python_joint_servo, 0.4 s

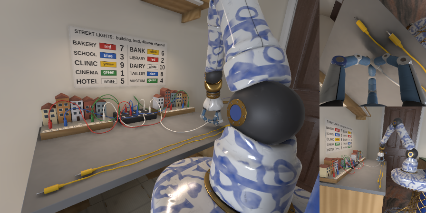R joints 24 27 -21 118 -3 23 -141, 374 -341 25, 6 -29 -95, -18 94 -30, 10, tips 0 -15 131, 12 5 131, -10 4 132. Torso joints 492. Base. Camera -41 297 279, 79 -57 -25, -57 -82 4
arm.servo_j([0.423, 0.466, -0.365, 2.053, -0.044, 0.402, -2.456])
arm.gripper.move(0.010)
arm.move_thumb(0.000, -0.015, 0.131)
arm.move_index(0.012, 0.005, 0.131)
arm.move_middle(-0.010, 0.004, 0.132)
torso.move(0.492)
base.move(0.000, 0.000, 0.000)

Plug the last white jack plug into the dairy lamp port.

arm.servo_j([0.417, 0.430, -0.372, 2.040, -0.058, 0.451, -2.452])
arm.gripper.move(0.000)
arm.move_thumb(0.000, -0.002, 0.121)
arm.move_index(-0.009, -0.005, 0.114)
arm.move_middle(0.010, -0.006, 0.113)
